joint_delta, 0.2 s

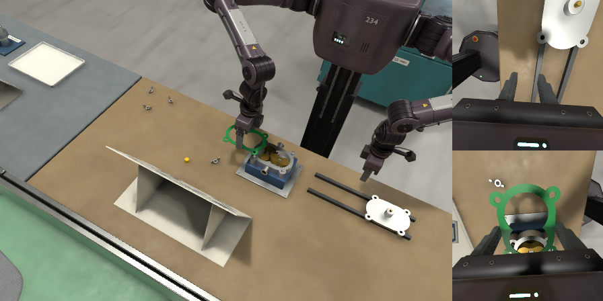R joints 103 40 -115 101 -72 7 60, 480 -191 132, -1 -1 -100, -100 0 1, 95. L joints 105 52 -124 121 -66 -4 65, 385 220 92, 0 0 -100, 100 0 0, 35. Torso joints 855. Base. Camera 1259 100 1088, -56 -26 -78, -48 87 5

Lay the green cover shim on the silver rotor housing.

R489412518477509513573490 L501501500502499501501500 B500500500
